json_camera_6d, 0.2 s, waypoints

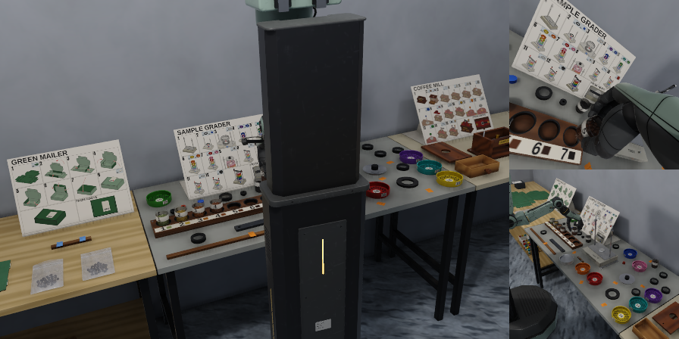R 43 3 1882, 7 90 42, -9 -42 90, 40, tips 20 24 149, 31 82 150, 8 84 150, -13 52 67. Base. Camera 957, -6 -90 -42
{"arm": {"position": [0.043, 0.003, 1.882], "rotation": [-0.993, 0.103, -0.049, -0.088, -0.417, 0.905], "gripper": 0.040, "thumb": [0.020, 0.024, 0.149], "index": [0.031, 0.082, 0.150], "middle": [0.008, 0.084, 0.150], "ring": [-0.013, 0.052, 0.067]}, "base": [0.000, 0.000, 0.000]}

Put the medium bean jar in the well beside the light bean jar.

{"arm": {"position": [-0.004, 0.023, 1.876], "rotation": [-0.994, 0.095, -0.057, -0.091, -0.416, 0.905], "gripper": 0.025, "thumb": [0.021, 0.040, 0.146], "index": [0.030, 0.075, 0.148], "middle": [0.008, 0.076, 0.147], "ring": [-0.013, 0.052, 0.067]}, "base": [0.000, 0.000, 0.000]}
